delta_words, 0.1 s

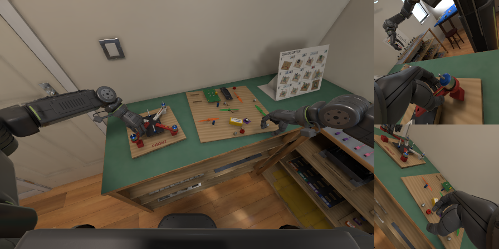R 323 390 300, 0 100 0, -49 0 87, 27, tips 13 19 105, 20 59 105, 5 59 105, -8 34 55, -18 32 50. L -227 475 346, 4 100 -2, -94 4 33, 14, tips 12 -27 103, 20 -53 104, 6 -53 104, -8 -36 47, -18 -35 43. Base. Head 0 50. Camera 563, 0 77 64, 100 0 0

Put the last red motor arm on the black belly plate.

R right 0 close 1t500500500i500499500m500500500l500500499 L down 3 tipaway 0 close 14t501490497i499504499m499507497r500500500l500500500 B500500500
